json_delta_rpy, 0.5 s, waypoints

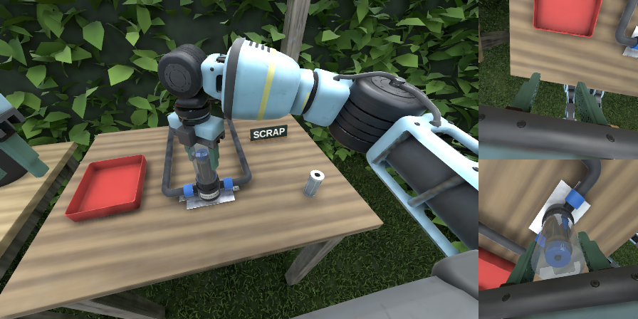R 531 4 145, 0 0 -100, -63 -78 0, 58. L 461 290 246, -1 0 -100, -3 -100 0, 52. Base. Camera 202 -17 451, 70 -15 -69, -21 -98 0

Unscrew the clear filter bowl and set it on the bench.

{"right": {"position": {"x": 0.8, "y": -0.5, "z": -1.8}, "rotation": {"roll": -0.4, "pitch": -0.2, "yaw": 64.1}, "grip": 0.44}, "left": {"position": {"x": 0.2, "y": -0.2, "z": 0.1}}, "base": {"forward": -0.1, "left": 0.0, "turn_left": 0.0}}
